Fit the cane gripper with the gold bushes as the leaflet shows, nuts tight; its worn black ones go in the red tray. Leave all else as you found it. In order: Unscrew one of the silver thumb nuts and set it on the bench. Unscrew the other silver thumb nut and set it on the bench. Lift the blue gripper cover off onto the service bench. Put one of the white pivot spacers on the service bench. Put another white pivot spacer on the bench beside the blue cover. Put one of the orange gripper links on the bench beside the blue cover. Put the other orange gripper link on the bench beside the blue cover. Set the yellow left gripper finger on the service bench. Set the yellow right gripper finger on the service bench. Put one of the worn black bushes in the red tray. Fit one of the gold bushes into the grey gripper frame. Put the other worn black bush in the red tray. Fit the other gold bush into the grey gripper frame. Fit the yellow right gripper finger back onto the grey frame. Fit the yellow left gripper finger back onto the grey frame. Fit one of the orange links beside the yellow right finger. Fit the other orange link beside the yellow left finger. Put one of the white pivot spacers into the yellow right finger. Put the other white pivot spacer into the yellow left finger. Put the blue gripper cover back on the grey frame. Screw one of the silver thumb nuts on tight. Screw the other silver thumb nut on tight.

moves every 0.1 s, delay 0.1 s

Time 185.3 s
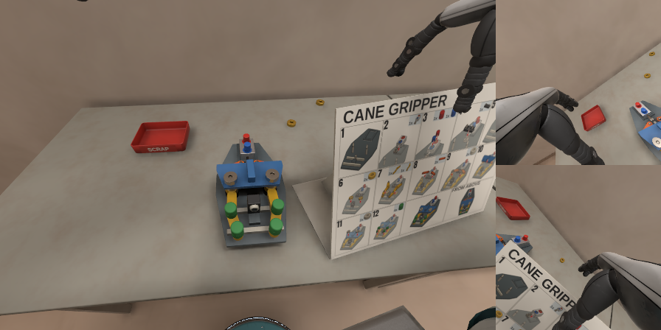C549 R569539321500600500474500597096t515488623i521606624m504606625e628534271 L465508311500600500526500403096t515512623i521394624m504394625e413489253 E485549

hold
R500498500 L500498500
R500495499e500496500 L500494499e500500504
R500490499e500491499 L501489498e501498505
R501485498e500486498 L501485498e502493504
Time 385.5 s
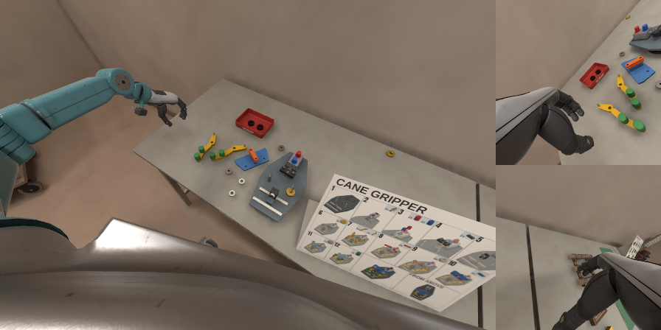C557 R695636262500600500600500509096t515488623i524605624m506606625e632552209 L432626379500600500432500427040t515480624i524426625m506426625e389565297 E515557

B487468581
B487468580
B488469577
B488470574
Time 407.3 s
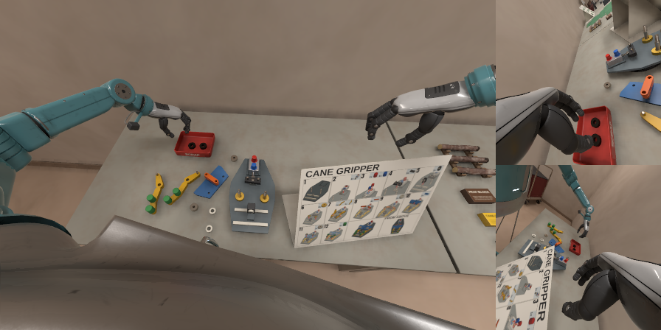C557 R579584319500600500411500545043t515517624i524576625m507576625e627546245 L434633367500600500412500452037t515479624i524426625m506427625e386567295 E516557

L503521463500527500500t500495499i500502500m500503499
L503523460500529500500t500503500i500501500m500500501
L502524459499530500500
L503523459499530500500
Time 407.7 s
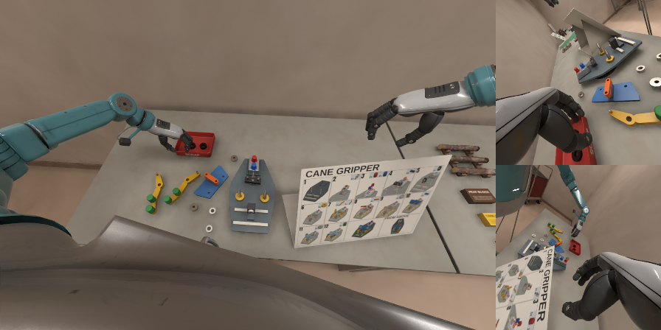C557 R579584319500600500411500545043t515517624i524576625m507576625e627546245 L435642353500600501401500487031t515475624i524428625m506429625e385569291 E516557

L503522462499528500500
L502519467499525500500
L501514475500519500500
L501510483500513500500
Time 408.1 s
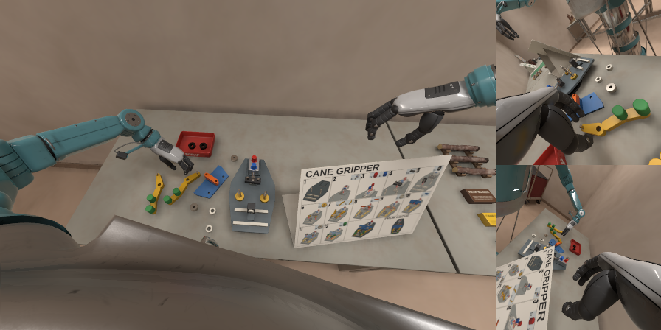C557 R579584319500600500411500545043t515517624i524576625m507576625e627546245 L436650338500600500403500523034t515478624i524428625m506428626e386573290 E516557

L501507490500507500500
L501504494499504500500
hold
L500500500500501500500
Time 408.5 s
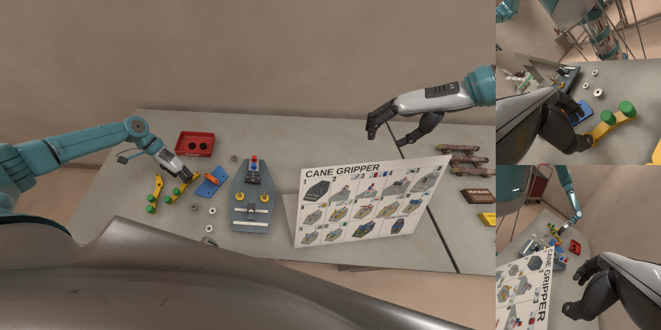C557 R579584319500600500411500545043t515517624i524576625m507576625e627546245 L437654331500600500408500540035t515478624i524428625m506428626e386574289 E516557

hold
L500500500
hold
L499506500
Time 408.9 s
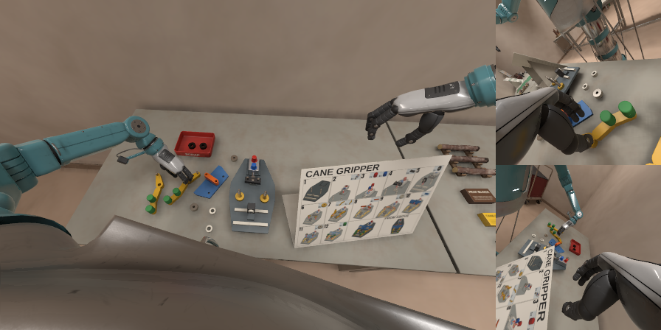C557 R579584319500600500411500545043t515517624i524576625m507576625e627546245 L437654331500600500409500541035t515478624i524428625m506428626e387574289 E516557

L498517502500501500500
L499526502500502500500e512512506
L500529501
L500524501
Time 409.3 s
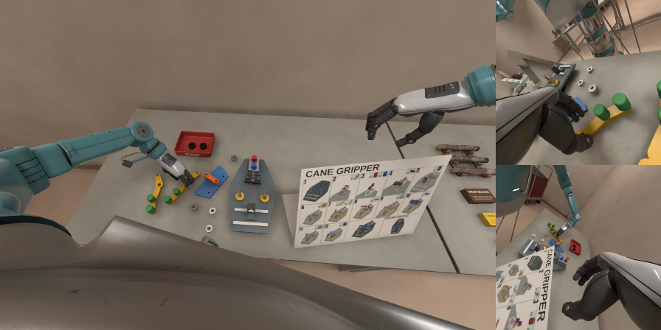C557 R579584318500600500411500545043t515517624i524576625m507576625e627546245 L436662332500600500410500543035t515478624i524429625m506428626e389577291 E516557

L499517500
L499509500
hold
hold
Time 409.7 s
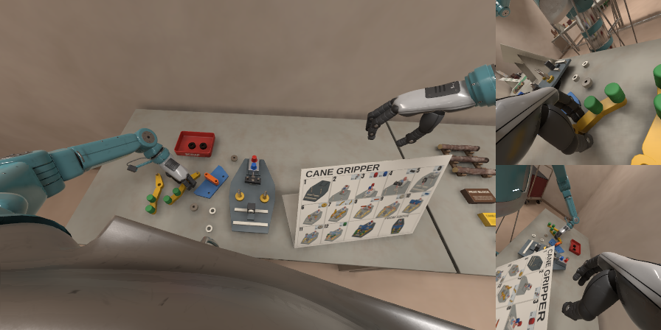C557 R579584319500600500411500545043t515517624i524576625m507576625e627546245 L436668332500600500410500543034t515478624i524429625m506428625e393582291 E516557

hold
Lt500496501i500504501m500505500
hold
Lt500496500i500505500m500506500
Lt500494500i500507500m500506500
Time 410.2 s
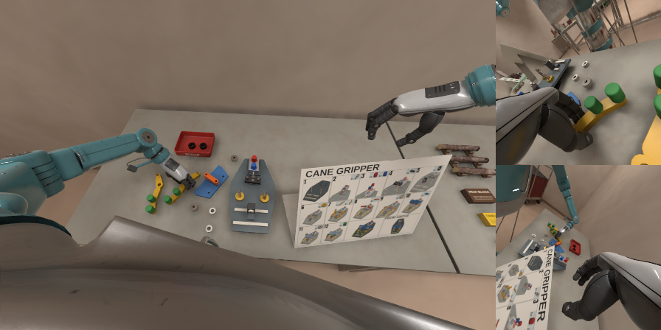C557 R579584319500600500411500545043t515517624i524576625m507576625e627546245 L436668332500600500410500543030t516476625i524431626m506431626e393581291 E516557

Li500507500m500506500
Lt500495500i500506500m500506500
Lt500495500i500503500m500506500
Lt500494498i499505498m500503498
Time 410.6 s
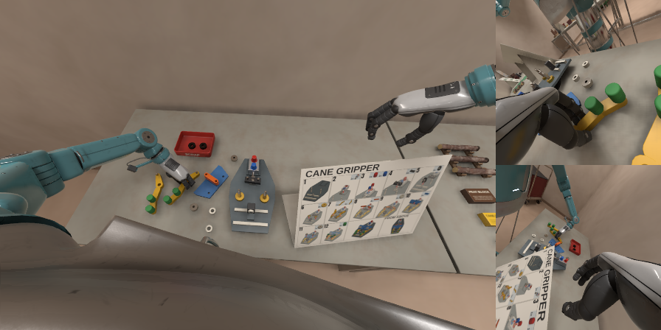C557 R579584319500600500411500545043t515517624i524576625m507576625e627546245 L436668332500600500410500543018t516471625i524437626m507438626e393581291 E516557

Lt501481494i498511496m499508496
Lt503470488i497516494m499513493
L501495500t504467485i497518493m499515492
L501486500t504467485
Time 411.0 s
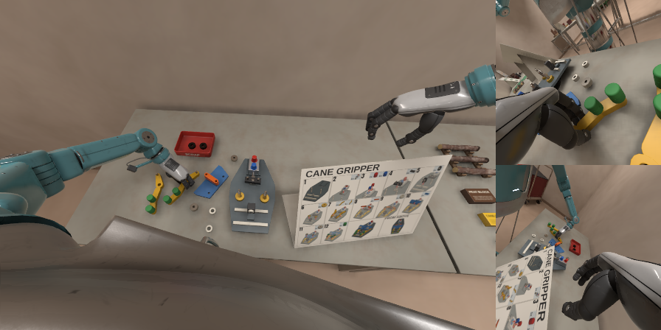C557 R579584318500600500411500545043t515517624i524576625m507576625e627546245 L436668332500600500410500543015t515469624i523438626m507440625e393581291 E516557

L505473499500499500500t504468486i497519493
L514461496500498500500
L527457492500497500500
L539460488499495500500
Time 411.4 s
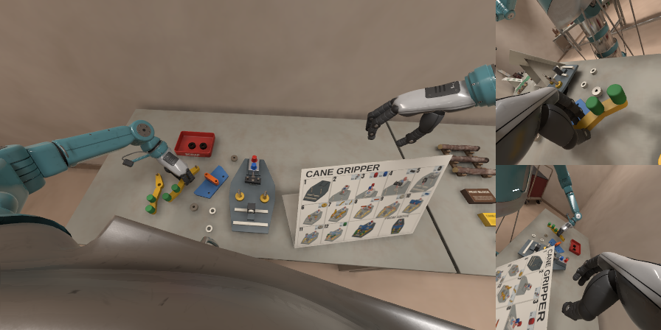C557 R579584318500600500411500545043t515517624i524576625m507576625e627546245 L440655331500600501409499541014t515469624i523438626m507440625e388576290 E516557

L548466486499493500500
L553470484499493499500
L555473483500493499500e509501510
L556475483500492499500e513504513
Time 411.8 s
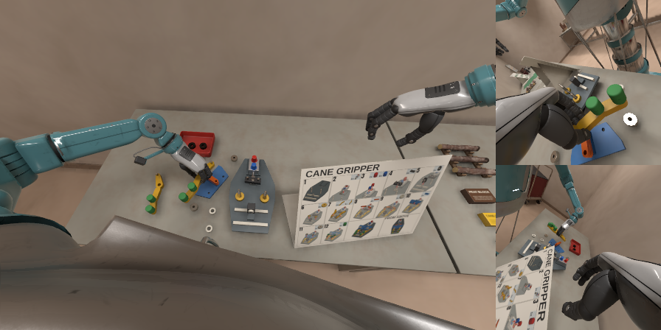C557 R579584319500600500411500545043t515517624i524576625m507576625e627546245 L461642324500600500405500532014t515469624i523438626m507440625e387573291 E516557

L557480483499492500500
L558488482499492500500
L559494482500492499500
L560497481500491499500
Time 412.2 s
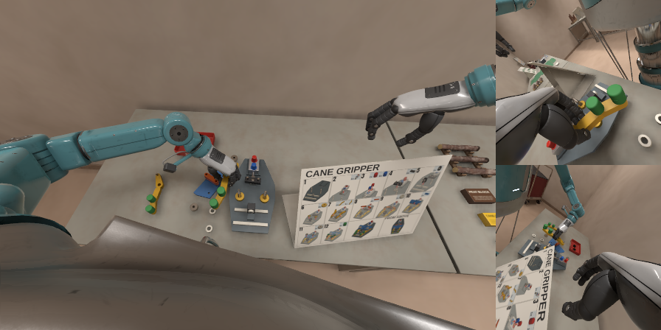C557 R579584318500600500411500545043t515517624i524576625m507576625e627546245 L485635317499600500402499521014t515469624i523438626m507440625e395577297 E516557

L558499481499491499500
L555500483500492499500
L543504487500494500500
L528510491500496500500
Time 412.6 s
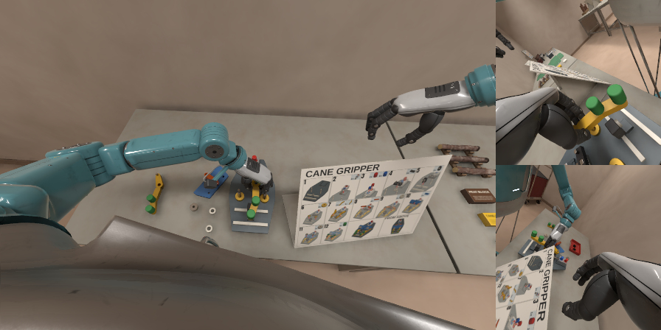C557 R579584318500600500411500545043t515517624i524576625m507576625e627546245 L508635310500600500400500510014t515469624i523438626m507440625e412587302 E516557

L514514495
L505512498
L501507500
hold
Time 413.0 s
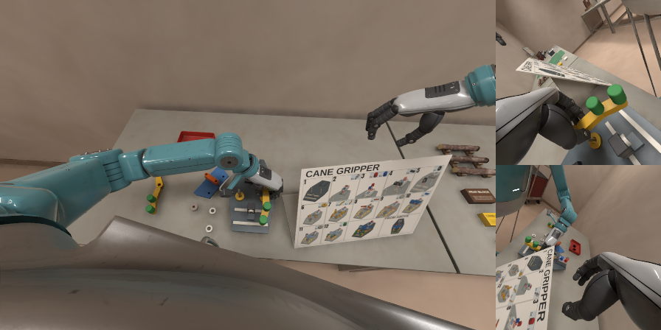C557 R579584319500600500411500545043t515517624i524576625m507576625e627546245 L514640308500600500400500507014t515469624i523438626m507440625e420592301 E516557

hold
hold
L499499501497500500500
L500499501494501500500
L500499502494501500500
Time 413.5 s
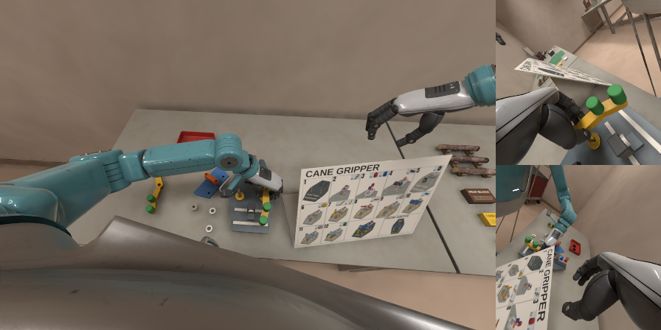C557 R579584319500600500411500545043t515517624i524576625m507576625e627546245 L514640308500600499400500507014t515469624i523438626m507440625e420592301 E516557

L501499501496501500500
L500502500
L500505500499500500500
L500507500
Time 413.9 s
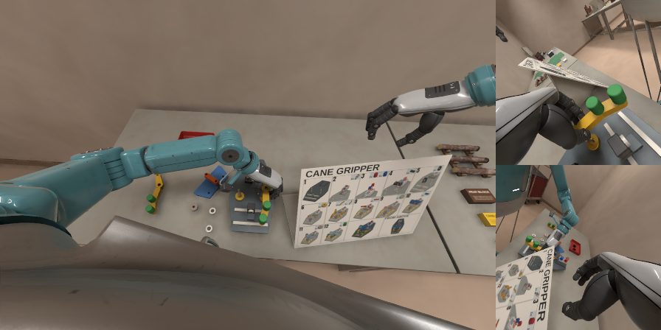C557 R579584318500600500411500545043t515517624i524576625m507576625e627546245 L514640308500600493400500509014t515469624i523438626m507440625e420592302 E516557

L500508500
L500509499
L500509500
L500509500
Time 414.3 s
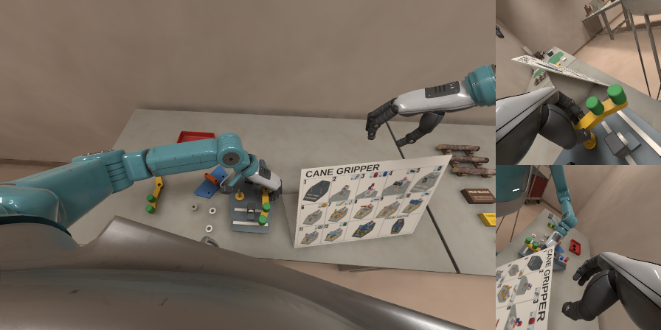C557 R579584318500600500411500545043t515517624i524576625m507576625e627546245 L514644308500600492400500508014t515469624i523438626m507440625e421593301 E516557

L500508500m498514494
L500506499
L500504499
L500504500
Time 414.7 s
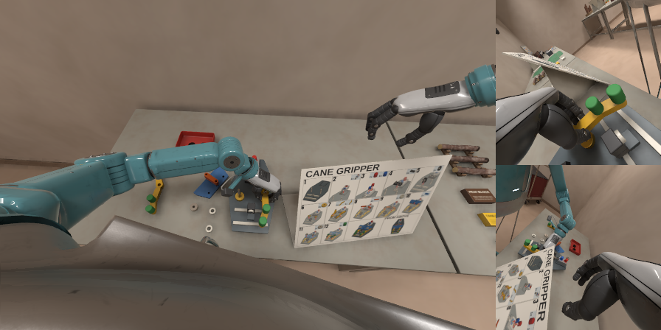C557 R579584318500600500411500545043t515517624i524576625m507576625e627546245 L514647308500600492400500508014t515469624i523438626m505440625e421594300 E516557

L500504501
L499507501
L499511501
L499512501
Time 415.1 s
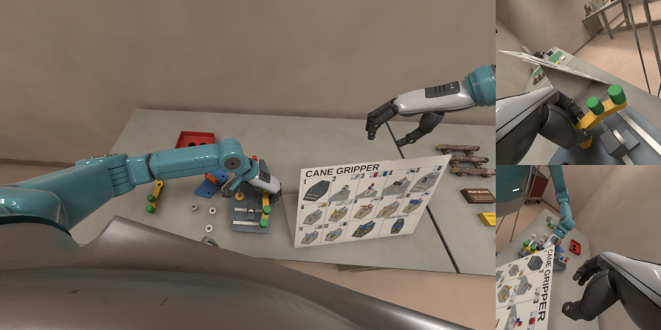C557 R579584319500600500411500545043t515517624i524576625m507576625e627546245 L514649308500600492400500509014t515468624i523438626m505440625e421594300 E516557

L499511501
L499510501
L499508501
hold
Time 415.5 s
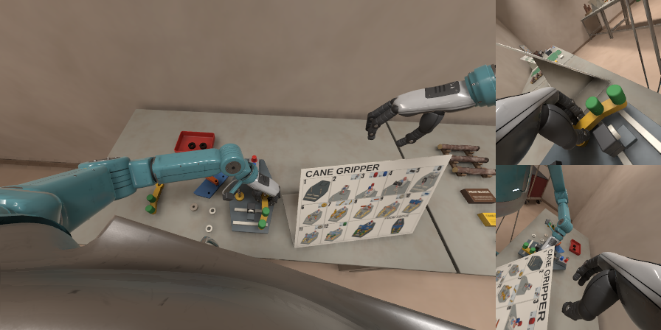C557 R579584319500600500411500545043t515517624i524576625m507576625e627546245 L514653308500600492400500509014t515468624i523438626m505440625e422596299 E516557

hold
hold
Lt502483495i500510497m500507497
Lt501500500i500501500m500501500
L499500501500499501500t500501500i500499500m500499500
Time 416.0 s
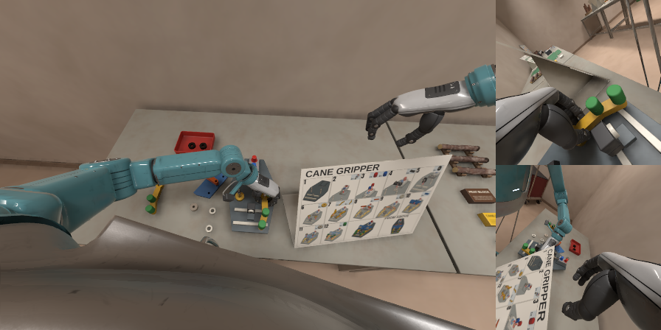C557 R579584319500600500411500545043t515517624i524576625m507576625e627546245 L514655308500600492400500509015t515469624i523438626m505440625e422596298 E516557

L500498501t500501500i499498500m500499500
L500491501500500500500t500501499i499498499m500498499
L500481501t500502499i499498499m499498499
L500469501t500508500i500493500m500492500
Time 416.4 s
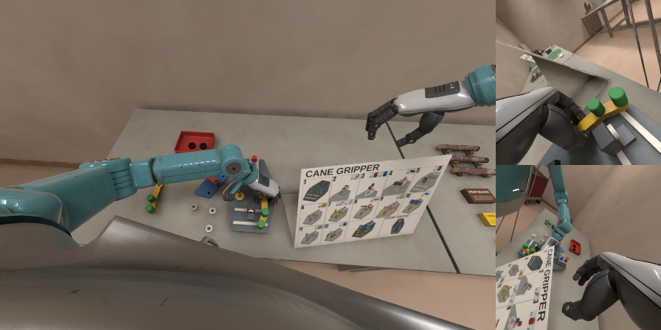C557 R579584319500600500411500545043t515517624i524576625m507576625e627546245 L514653308499600492400500508020t514471624i523436626m506437626e422596299 E516557

L499462500t500506500i501494500
L494468500m501495500
L486479502
L472490505i501500500
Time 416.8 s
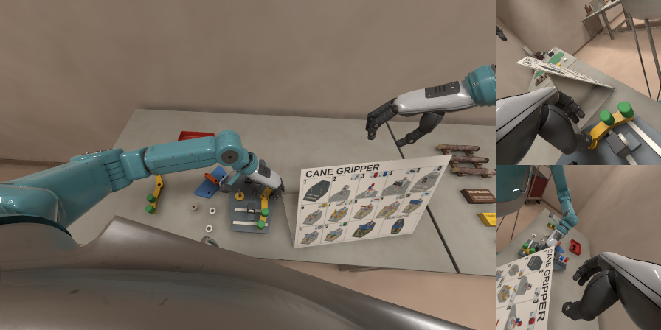C557 R579584319500600500411500545043t515517624i524576625m507576625e627546245 L513640308500600492400500508032t514477624i523430626m506430626e419592302 E516557

L459496507501500500500t501500501
L448500508
L443501509501500500500
L441504510501500500500
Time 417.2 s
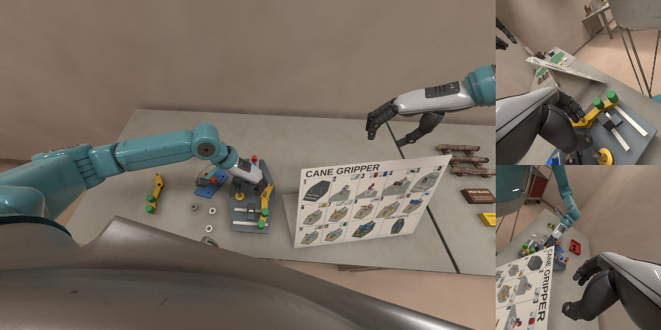C557 R579584319500600500411500545043t515517624i524576625m507576625e627546245 L497637311500600493400500508033t515477625i524429626m506430625e405586299 E516557

L441506509501500500500
L441509509
L442512510501500500500
L442514510
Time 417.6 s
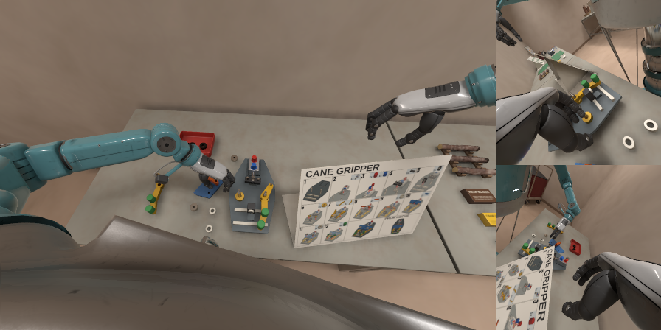C557 R579584319500600500411500545043t515517624i524576625m507576625e627546245 L475639315500600495400500508033t515477625i524429626m506430625e387574290 E516557

L442514510501500501500
L442514510502500501500
L442514509
L442513509501500500500
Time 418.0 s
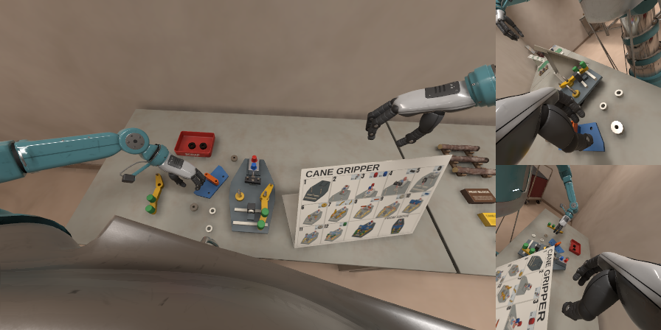C557 R579584319500600500411500545043t515517624i524576625m507576625e627546245 L448645319500600497400500508033t515477625i524429626m506430625e378565283 E516557

L443513509501500500500
L446513509502500500500
L452512508
L463509506501500501500e500498501
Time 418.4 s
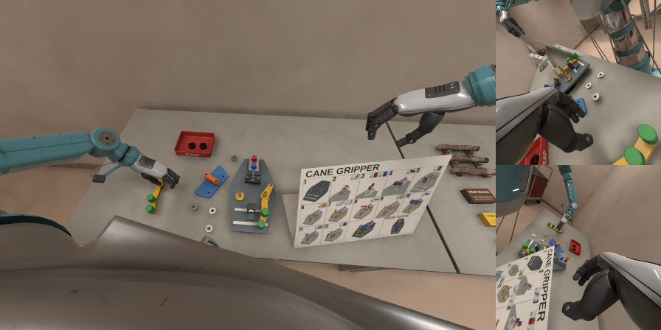C557 R579584319500600500411500545043t515517624i524576625m507576625e627546245 L424651323501600499400501507033t515477625i524429626m506430625e375560279 E516557

L476507504
L485505503
L492504501
L496502501
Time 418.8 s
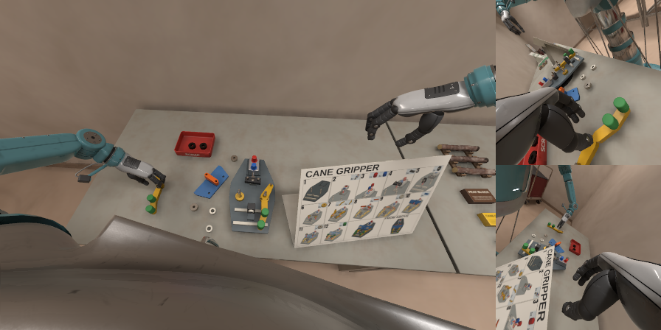C557 R579584319500600500411500545043t515517624i524576625m507576625e627547245 L413654325500600500400500507033t515477625i524429626m506430625e375560279 E516557

hold
hold
hold
L500511501497500500500t500501500i500499500m500499500
L500521502494500500500
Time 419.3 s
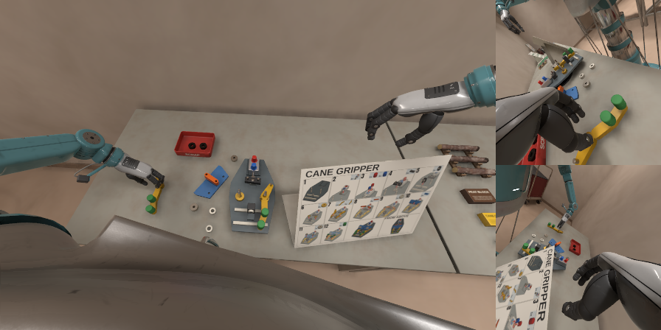C557 R579584319500600500411500545043t515517624i524576625m507576625e627547245 L411654326500600500400500507033t515477625i524429626m506430625e375561279 E516557

L501528501495500500500
L501527500
L500521499499500501500
L500513500
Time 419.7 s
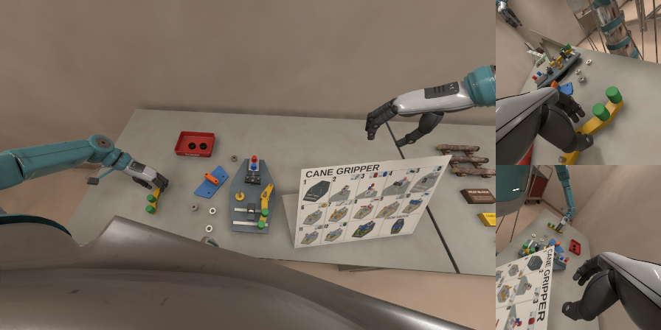C557 R579584319500600500411500545043t515517624i524576625m507576625e627547245 L411665326500600493400501507034t515478625i524429626m506429625e380571282 E516557

L500506501
hold
hold
Lt500496500i500504500m500503500
Lt500493500i500506500m500505500
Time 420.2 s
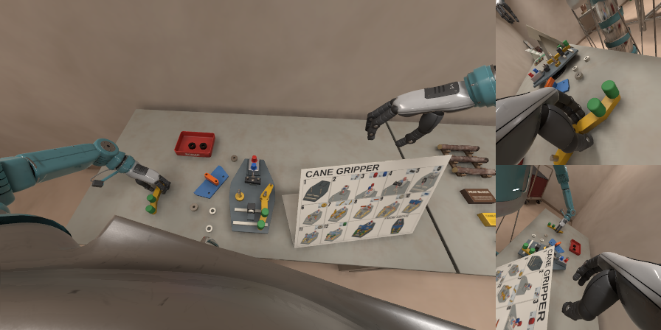C557 R579584319500600500411500545043t515517624i524576625m507576625e627547245 L411668326499600493400500507034t515478625i524429626m506429625e382574282 E516557

Li500506500
Lt500494500i500506500m500505500
Lt500495500i500506500m500505500
Lt500495500i500506500m500505500
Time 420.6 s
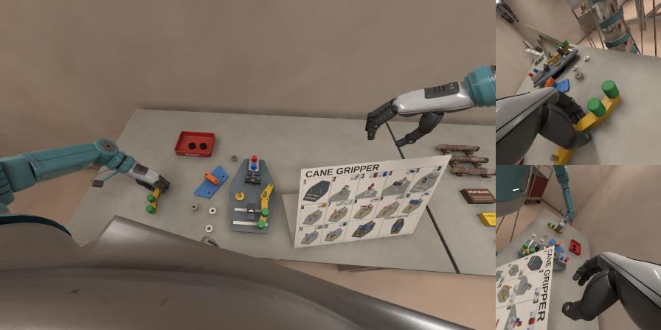C557 R579584319500600500411500545043t515517624i524576625m507576625e627547245 L411668326499600493400500507021t515471625i524435626m506434625e382574282 E516557

Lt500499500i500501500m500505500
Lt501487496i499507498m500505498
Lt502474490i497513495m500509495
Lt504465484i497518493m499514493
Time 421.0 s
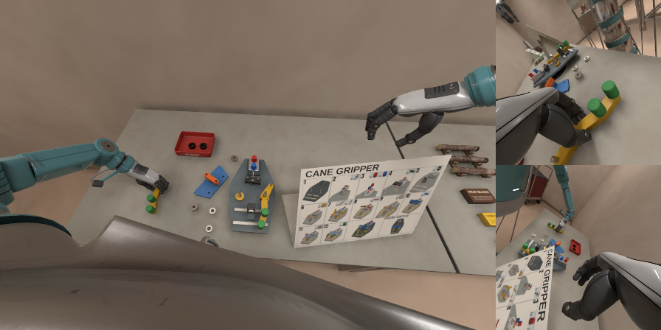C557 R579584319500600500411500545043t515517624i524576625m507576625e627547245 L411668326499600493400500507018t515470625i524437626m506438626e382574282 E516557

L500498500t504467485
L500490500t505467485i497519492m499515493
L502481500
L510473498
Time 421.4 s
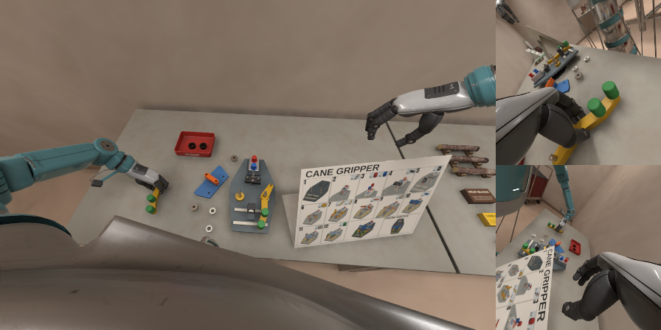C557 R579584319500600500411500545043t515517624i524576625m507576625e627547245 L411667326499600493400500507014t514467624i525438626m506438625e381573282 E516557

L521469496
L536472493
L549477490
L557479489
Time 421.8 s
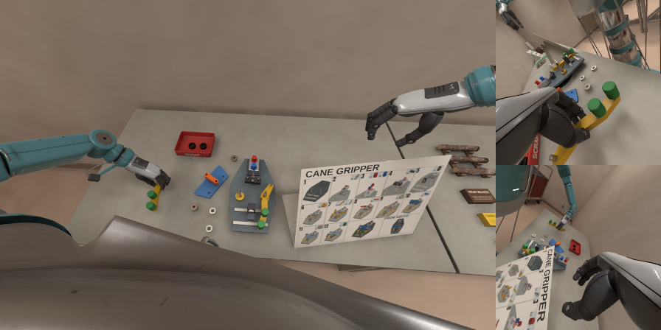C557 R579584319500600500411500545043t515517624i524576625m507576625e627547245 L420655324499600493400499507014t514467624i524438626m506438625e377564281 E516557

L559478489
L559478488e506503510
L558478488
L558478489
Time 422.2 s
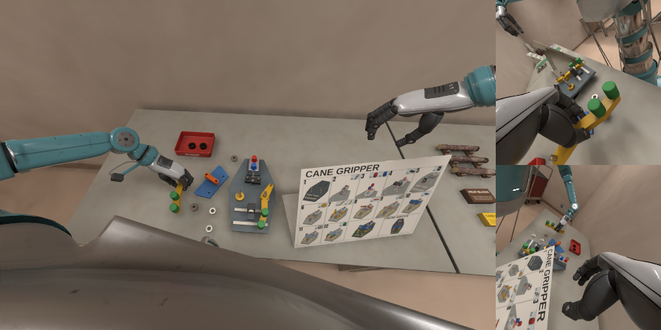C557 R579584319500600500411500545043t515517624i524576625m507576625e627547245 L441648320499600493400499508014t514467624i524438626m506438625e378564283 E516557

L558479489
L559480489
L559482488
L556488489
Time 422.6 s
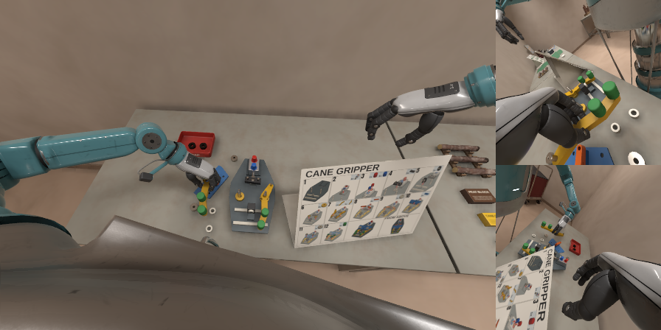C557 R579584319500600500411500545043t515517624i524576625m507576625e627546245 L469638315499600493400499508014t514467624i524438626m506438625e385571290 E516557

L550496490
L536505493
L521512495
L509512498500500499500
